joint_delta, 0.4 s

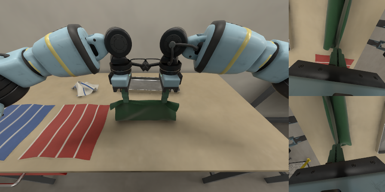R joints 132 24 -90 94 -73 96 -19, 489 -82 1004, -9 0 -100, 100 0 -9, 2. L joints 128 23 -84 93 103 -101 -18, 490 75 1005, -9 0 -100, -100 1 9, 2. Torso joints 378. Base. Head 0 43. Camera 207 0 1285, 73 0 -68, 0 -100 0

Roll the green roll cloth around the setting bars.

R491485498453503510469503 L492484497450500492467503 E500501
